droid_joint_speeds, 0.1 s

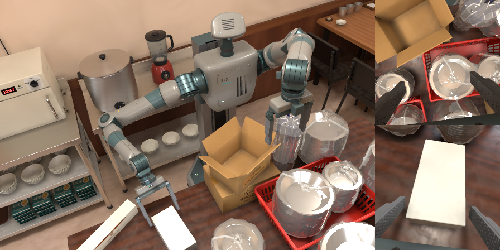R joints -39 68 35 120 -113 56 -171, 493 -557 62, 61 10 -79, 16 -99 0, 128. L joints 132 -12 -122 38 145 -102 43, 643 -83 485, 0 0 -100, 0 100 0, 128. Torso joints 670. Camera 1239 -609 1272, -70 21 -69, 38 92 -11

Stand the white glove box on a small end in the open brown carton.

[0.04, 0.10, -0.27, -0.08, -0.11, -0.23, 0.11, 0.00, 0.00, 0.01, 0.00, 0.03, 0.00, 0.02, 0.01, 0.00, 0.004]
